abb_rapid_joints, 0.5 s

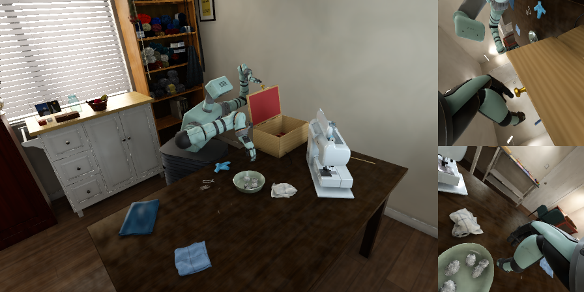R joints 119 99 -76 120 117 -118 132, 536 -355 207, 1 5 -100, 70 -71 -3, 38, tips 13 14 104, 18 65 105, 3 65 105. L joints 38 81 63 120 147 -100 -29, 404 335 413, 93 -8 -36, 4 99 -11, 22, tips 13 -15 104, 13 -63 105, 5 -37 62. Torso joints 77. Base. Camera 852 -1369 845, -38 80 -47, 92 39 -8
T_ROB_R: MoveAbsJ [119.5,98.9,-76.4,120.0,117.4,-118.1,131.5], vmax, fine, tool0;
T_ROB_R: g_MoveTo 37.9;
T_ROB_R: Set_thumb [12.5,14.1,104.2];
T_ROB_R: Set_index [17.9,64.6,105.1];
T_ROB_R: Set_middle [3.4,64.6,105.1];
T_ROB_L: MoveAbsJ [37.6,81.0,63.3,120.0,146.6,-99.5,-28.6], vmax, fine, tool0;
T_ROB_L: g_MoveTo 22.3;
T_ROB_L: Set_thumb [12.8,-15.1,104.1];
T_ROB_L: Set_index [12.7,-63.3,105.1];
T_ROB_L: Set_middle [5.4,-36.6,62.4];
Set_torso [76.7];
Set_base [0.0,0.0,0.0];

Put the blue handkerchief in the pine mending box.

T_ROB_R: MoveAbsJ [118.2,101.7,-76.3,120.1,116.1,-117.1,129.6], vmax, fine, tool0;
T_ROB_R: Set_thumb [12.6,13.9,104.2];
T_ROB_R: Set_index [17.8,64.7,105.1];
T_ROB_R: Set_middle [3.4,64.3,105.1];
T_ROB_L: MoveAbsJ [37.6,81.1,63.3,120.0,146.6,-99.5,-28.5], vmax, fine, tool0;
T_ROB_L: g_MoveTo 22.0;
T_ROB_L: Set_thumb [12.9,-15.1,103.9];
T_ROB_L: Set_index [12.6,-63.2,105.0];
T_ROB_L: Set_middle [5.4,-36.6,61.9];
Set_base [0.0,0.1,0.0];
